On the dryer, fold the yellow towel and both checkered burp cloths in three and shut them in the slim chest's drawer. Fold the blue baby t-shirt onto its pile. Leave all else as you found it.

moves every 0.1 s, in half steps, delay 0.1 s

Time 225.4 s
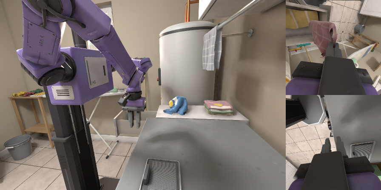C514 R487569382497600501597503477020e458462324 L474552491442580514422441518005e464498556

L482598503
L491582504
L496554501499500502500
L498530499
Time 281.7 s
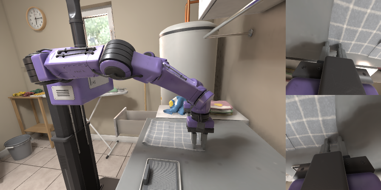C514 R553592369500600500598500482026e483498346 L565591419500600500403500524025e510499469

hold
hold
hold
R498506499500500500494 L498506501500500500495
R496506499500500500490 L498506501500500500490
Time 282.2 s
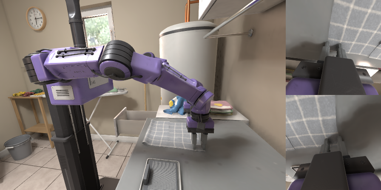C514 R553592369500600500598500482026e483498346 L565592419500600500403500524025e510499469

R494506500 L495506503
R494506500500500500493 L493506502500500500495
R491506502
R493506502499500502497 L493506502500500500496
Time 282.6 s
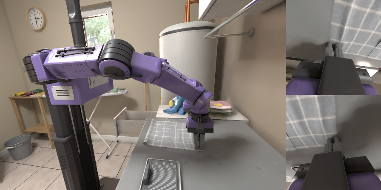C514 R553592369501600500598499482009e482497345 L565592419500600500403500524011e510498470

R491506502 L493506502
R494506500499500502495 L493506502
R491506502 L493506504
L493506504
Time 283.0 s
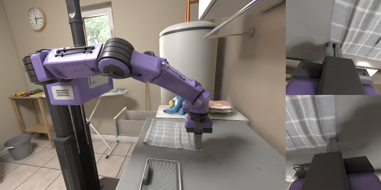C514 R552592369500600499598499482000e482496345 L564591419501600500403501524007e510496470

R494506500
hold
L498506501
hold
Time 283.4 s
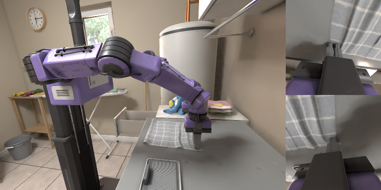C514 R551592369501600499598499482000e482496344 L563591419501600500403501524007e511496471

hold
R498504499
R498500499502500501510
R498494499502500501507
R498490499500498500519
R498486501500494500500
